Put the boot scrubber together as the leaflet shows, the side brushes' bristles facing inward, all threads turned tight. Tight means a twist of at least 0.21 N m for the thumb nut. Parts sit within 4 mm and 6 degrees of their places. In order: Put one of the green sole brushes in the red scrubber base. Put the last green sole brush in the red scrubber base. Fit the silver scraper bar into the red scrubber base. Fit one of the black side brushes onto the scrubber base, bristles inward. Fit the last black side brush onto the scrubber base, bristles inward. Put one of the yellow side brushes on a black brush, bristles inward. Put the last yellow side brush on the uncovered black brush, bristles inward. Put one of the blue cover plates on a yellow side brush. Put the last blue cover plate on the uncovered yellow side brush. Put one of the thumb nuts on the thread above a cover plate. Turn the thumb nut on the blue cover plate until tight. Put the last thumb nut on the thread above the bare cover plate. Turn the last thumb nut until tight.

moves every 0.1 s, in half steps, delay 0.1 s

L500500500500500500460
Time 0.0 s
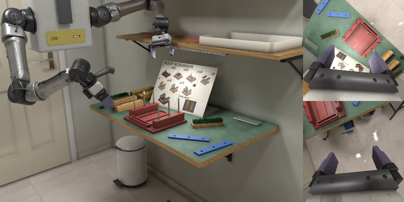C518 R450603555546582534549508413094e357594566 L513573653500589455408517534094e499501749

R490502497500504498500 L502488500500498500460
R475504492499512496500 L502470498500496500460
R456508486501522494500 L504448499498492502500
R441510480501530492500 L509430505498488502463
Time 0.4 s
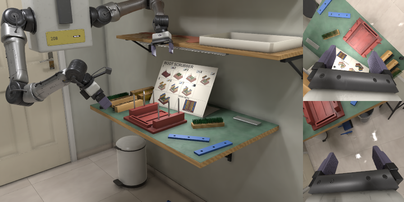C518 R447603554549581531544507411094e354595567 L513569653500589454407517532083e499499749

R430512476501536492500 L513420522496484503500
R428514474501538490500 L516422542497480505500
R426514476499538490500 L519432560495476507500
R426514476499538490500 L519448574495474505500
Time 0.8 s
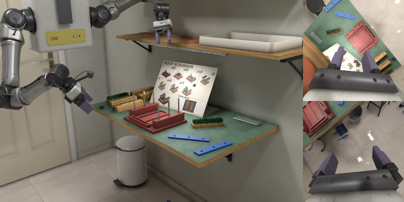C518 R432606548561577516520505402094e338602573 L516552659504588453403515519050e490488753

R426512474499538490500 L517464578495474505500
R511498505500496502500 L500500500500500500500
hold
hold
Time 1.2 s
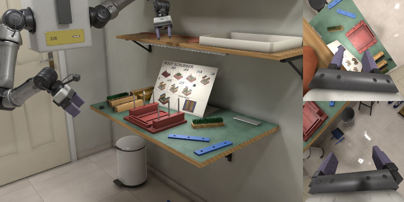C518 R426607547564576510510504401094e328605579 L516550664505587451402514514050e484483757

hold
hold
R490502497500504498500 L497498490498506502500
R475506492499512496500 L487498480495512507500
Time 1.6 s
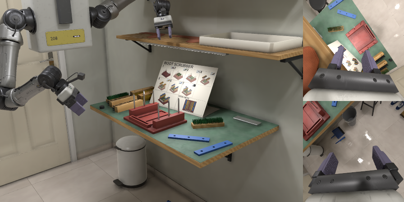C518 R427607547564576510511504401094e331604577 L517549663505587451402514514050e484483757

R456510486499522494500 L475498467494520511500
R445510480497528492500 L468492458492524513500
R440510478497530492500 L463482457490524516500
R438510479497530492500e470522571 L460476459490522518500
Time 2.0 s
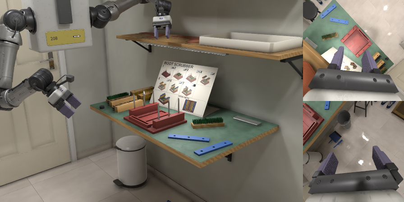C518 R417609543568573498495503400094e323606582 L512548656491584447404507528050e489490756

R434510477497532492500e495530594 L465478467492518513500
R434512479497534492500e511532602 L475482477495512509500
R434512477495534493500e509524592 L486490488
R434512475495532493500e499514577 L495498495498502502500
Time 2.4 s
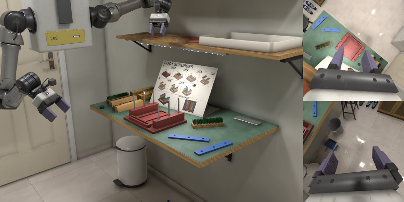C518 R403611539570569480471502404094e319611599 L505543650477580445408500538050e494498754

R436510479495530495500e501508566
R445510482495528495500e515508562
R458508486495522497500e515506546
R472506490498514498500
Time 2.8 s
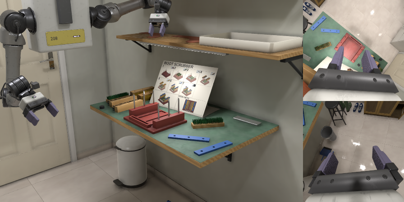C518 R391613534567565464452500412094e320614614 L505544650477580444408500539050e495499754

R485502494
hold
R500500500
hold
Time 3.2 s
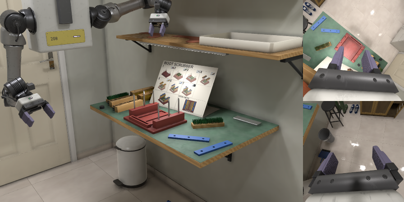C518 R388613533565564460448500414094e321614618 L505544650477580444408500539050e495499754

R500500500500502500500
B503500504
B507500511
R502498498 B513500519
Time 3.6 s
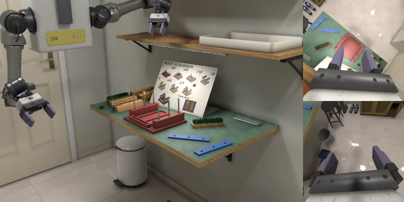C518 R389614533565564460448500414094e321614618 L505544650477580444408500538050e495499754

B518500528
B524499536
B530498543
B535498549
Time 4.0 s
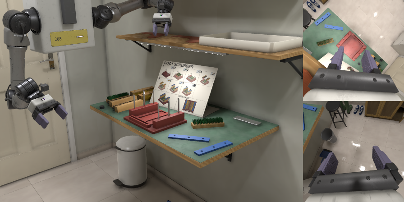C518 R406613528569564466456500410094e330614608 L511544655482580442405500530050e492499757

B540496556
L502498500 B545493563
B550490568
B554487572
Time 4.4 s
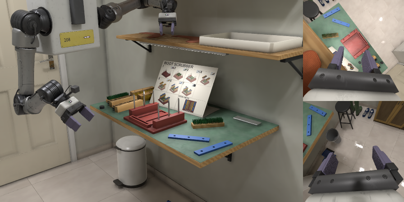C518 R439613520573564479472500404094e349614588 L521544664492580440401500513050e485499761

B557483576
B559479580
B560475582
B560470583
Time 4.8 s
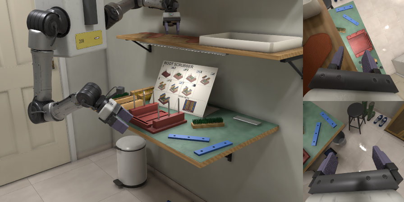C518 R482613514576564496495500400094e378614560 L529543672506580440400500490050e472499760

B559465585
B557462586
B554459584
B550456583
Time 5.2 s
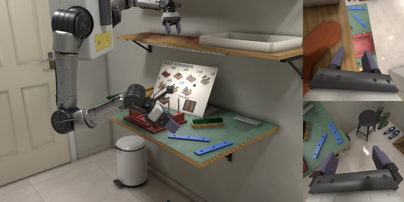C518 R519613513575564513516500401094e413614533 L531543678519580443405500469050e454499750

B546455581
B540456577
B535456573
B530457570
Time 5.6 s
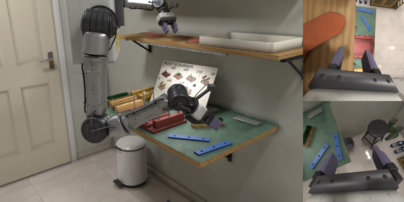C518 R559613518569564532542500409094e447614511 L526543680534580450417500445050e436499731

B525460565
B521464558
B516467552
B512471545
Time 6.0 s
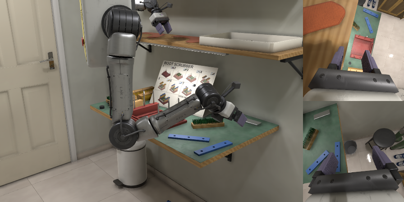C518 R578613524563564543557500418094e474614498 L519543678542580456427500432050e420499712

B510476538
B508481530
B505486523
B502491515
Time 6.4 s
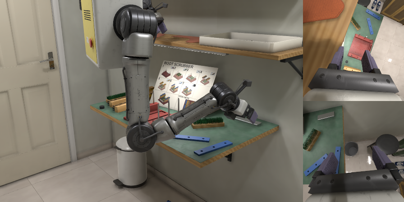C518 R590613531557564551566500425094e488614492 L513543676547580462436500423050e410499698

hold
hold
hold
hold
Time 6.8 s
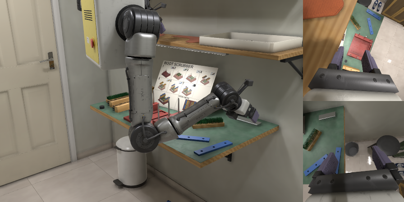C518 R591613532556564552568500426094e491614490 L511543676547580463438500422050e408499694

hold
L485516510500494500500
L469532523500486500500
L450550533500476498500
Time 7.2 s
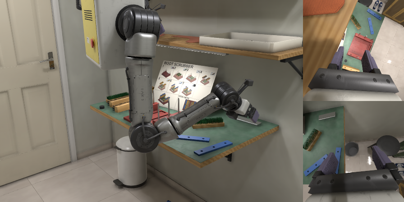C518 R591613532556564552568500426094e491614490 L509546677548580464440500420050e407498694

L440564543498470498500
L432572548500468498500
L430574548500468498500
L430572548500468498500
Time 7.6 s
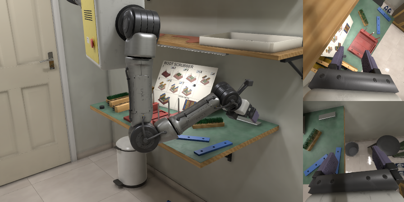C518 R591613532556564552568500426094e491614490 L496559686556579475458501409050e398490685

L430572550500468498500
L428574551500468500500
L428574551500466500500
L428574551500466498500
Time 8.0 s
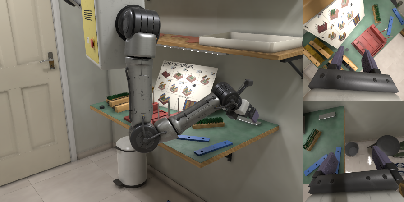C518 R591613532556564552568500426094e491614490 L481575697562578488481500402050e391490680

L428576551500468498500
L428576549500468500500
L428576549500466500500
L428574549500468500500
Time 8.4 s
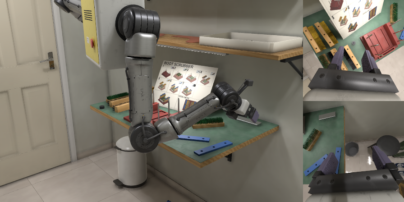C518 R591613532556564552568500426094e491614490 L466591707564577503505500400050e385498678

L428576549502468498500
L430578548502468498500
L432580546500468500500
L434582546500470500500
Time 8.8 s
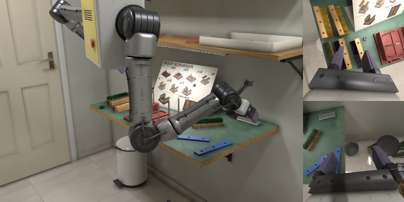C518 R591613532556564552568500426094e491614490 L451607718563575519528500404050e378512674

L434582546502470500500
L435584542502472500500
L439582539500474500500
L458562528500480500500
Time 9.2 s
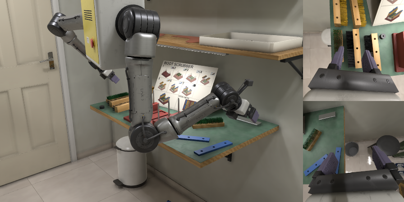C518 R591613532556564552568500426094e491614490 L437625727558575532548500412050e374529670

L474536518502488500500e495548480
L482524513502492500500e489554467
L481524511500492500500e490560461
L482526513500492500500e495556464
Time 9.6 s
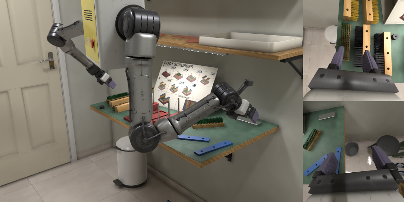C518 R591613532556564552568500426094e491614490 L432633731556574537555500416050e373542664

L482526513500492500500e500548474
L480530515500490500500e505548475
L478530515500490500500e509552477
L483522510500492500500e506536483
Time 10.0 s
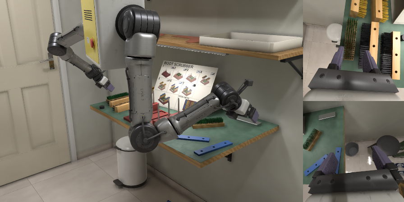C518 R591613532556564552568500426094e491614490 L427640734553574541561500421050e373554658

L492510503e501512494
hold
hold
L507514505e512526496
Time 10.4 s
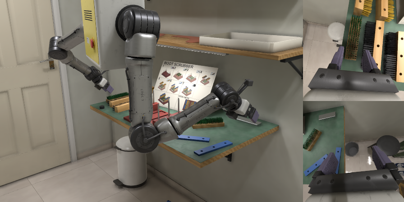C518 R591613532556564552568500426094e491614490 L426642734552574542563500422050e374558656

L514530510e523552489
L520542515e534570487
L521548517e543572490
L518544516e544562494
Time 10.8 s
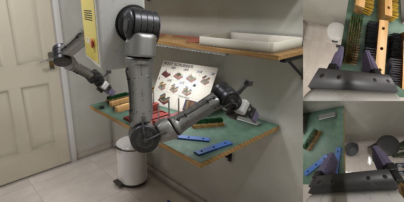C518 R591613532556564552568500426094e491614490 L429648737552574542563500422050e378568654

L516538514e540550496
L514530510e532536499
L509524509e524526501
L505512505
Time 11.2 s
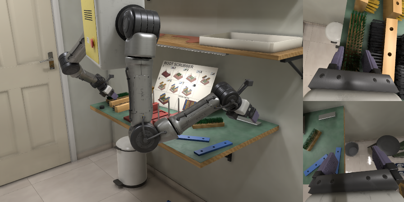C518 R591613532556564552568500426094e491614490 L432656740552574542563500422050e387579653

L502504502
hold
L500500500500500500482
hold
hold
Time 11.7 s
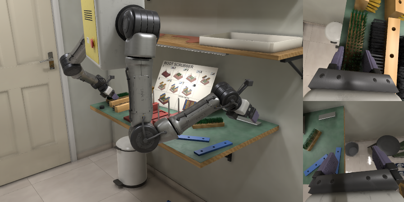C518 R591613532556564552568500426094e491614490 L432657740552574542563500422050e388581653

hold
hold
hold
R498502500 L498496500
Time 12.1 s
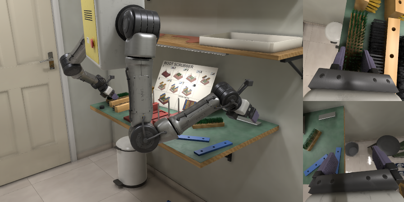C518 R591613532556564552568500426094e491614490 L432657740552574542563500422044e388581653

R489514495 L498478500
R478530491 L502454500
R468546486 L511428494502502500500
R463552485 L526414486500506500500e452432505
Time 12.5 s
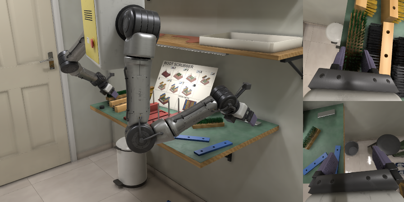C518 R588617530556564552568500426094e488614490 L433651740552574542563500422043e385577654

R468544486 L549416473500510500500
R478532489 L567426462500512498500
R491516493 L579434456500514498500e482454515
L580434454500514500500e490468512
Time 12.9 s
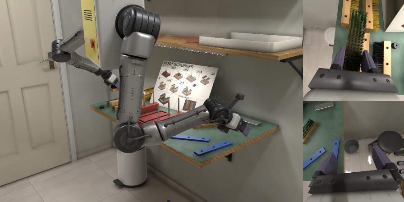C518 R582626528556564552568500426094e478612488 L444634734555574539557501418043e376562657

L578434454500514500500e495478509
L577436457500514498500e499486510
L573440459500514498500e504494512
L567444462500514498500e506496513
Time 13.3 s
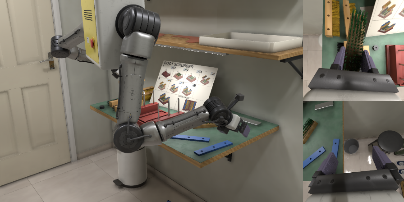C518 R582626527556564552568500426094e478612487 L460620724558574533548501413043e375557659

L554454470500510498500
L537468478500506500500
L519484489500504500500
hold
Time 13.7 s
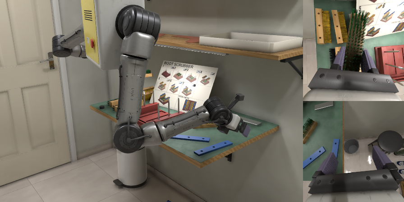C518 R582626527556564552568500426094e478612487 L470612719560574529543501410043e376557661

hold
hold
hold
B501497506
B503491516
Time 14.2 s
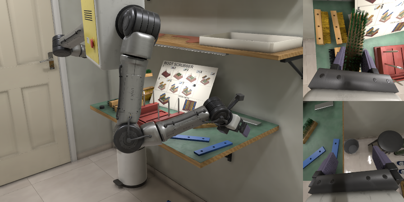C518 R583626527556564552568500426094e478612487 L470612718561574529542500409043e376556662

B505484528
B506478539
B507471549
B507465558
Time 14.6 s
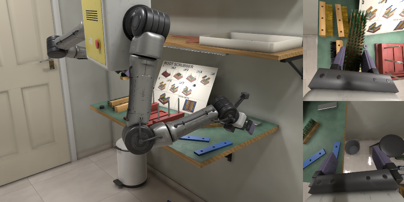C518 R589626533551564557574500433094e487612484 L460611713558574534550500414043e373556651

B506460565
B505456572
B504452577
B501450579
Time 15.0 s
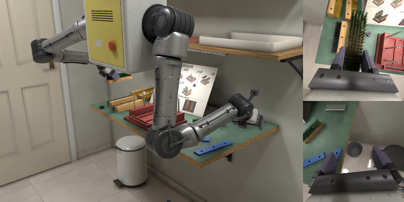C518 R601626543539564566586500449094e509612476 L438612694550574545566500425043e366556618

B498449580
B495450579
B492453577
B490456573
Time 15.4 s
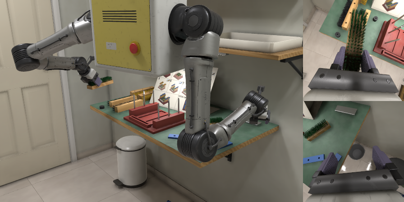C518 R609626555523564573596500470094e535612469 L416612664538574555582500443043e363556573

B489461567
B488466559
B489472550
B491478540
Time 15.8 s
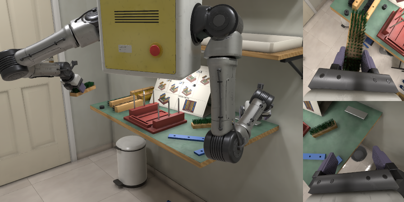C518 R610626564508564576599500489094e556612465 L400612634527574561591500459043e366556533

B492485529
B495491518
hold
hold
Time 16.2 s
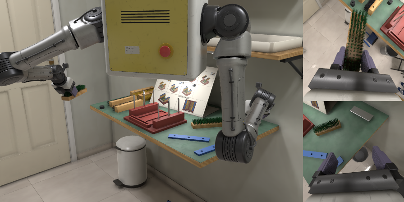C518 R609626567502565576600500497094e564612464 L394612620522574563594500467043e369556514

hold
hold
hold
R500500500
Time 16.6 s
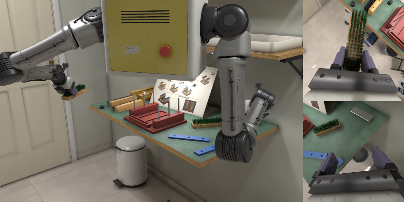C518 R609626567502564576600500497094e564612465 L394612621522574563594500467043e369556514

hold
hold
hold
L504498499
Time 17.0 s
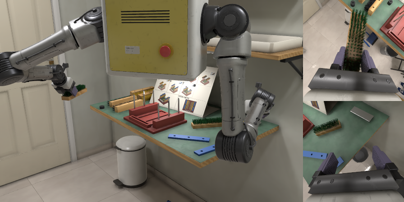C518 R609626567502564576600500497094e564612464 L394612621522574563594500467043e369556514

L524496501500506500500
L551494503500512500500
L579492505500520500500
L598488504500524500500e499508535
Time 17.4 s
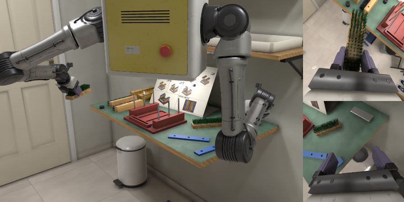C518 R609626567502564576600500497094e564612464 L402611621526574562592500461043e369556516

L585488502500522500500
L563492501502516500500
L543492502502510500500e478452546
L545494502500510500500e465406578
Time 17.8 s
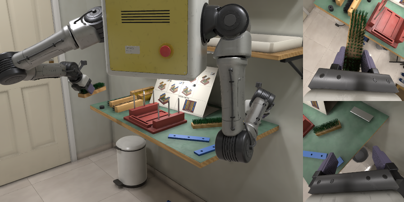C518 R609626567502564576600500497094e564612464 L418609622534574558586501449043e368557522

L555494502498514498500e471402591
L581492502500522498500e488412613
L606490503500526500500e506418639
L618488503500528500500e523430648
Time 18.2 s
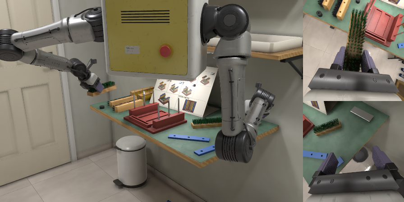C518 R609626567502564576600500497094e564612464 L432608622541574553579501438043e363539541

L614492506500526498500e539444642
L590502507500520498500e546460621
L566510511500514500500e546474594
Re498502500 L554514512500510500500e539496573
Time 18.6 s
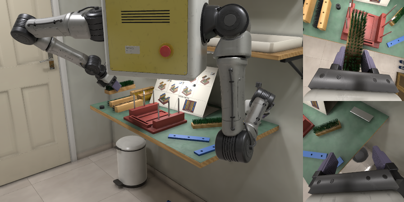C518 R609626567503564576600500497094e564612464 L453607624549574545567501426043e369526571

L553516515500508500500e536512555
L547522516500506500500e533526544
L539528519500504500500e529532536
L535530521e526538529
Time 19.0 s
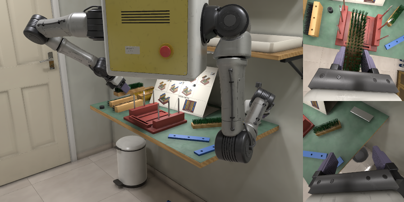C518 R609626567503564576600500497094e564612465 L463610627551574543563501422043e377528584

L538532523500502500500e531540530
L547548532e542550538
L557568542e555568543
L564578549e564584537
